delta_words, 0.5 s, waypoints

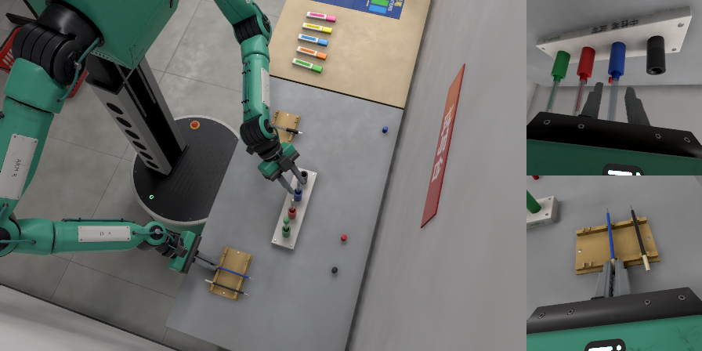R -205 1268 258, 74 62 -26, -33 0 -94, 5. L 42 1186 472, 51 71 -48, 70 -3 71, 34. Base. Camera 2142, -4 92 39, 100 4 0

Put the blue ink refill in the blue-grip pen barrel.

R right 24 up 57 away 23 tipaway 18 cw 12 tipright 4 close 5 L left 28 up 7 away 61 tipaway 20 cw 22 tipright 17 B500500500
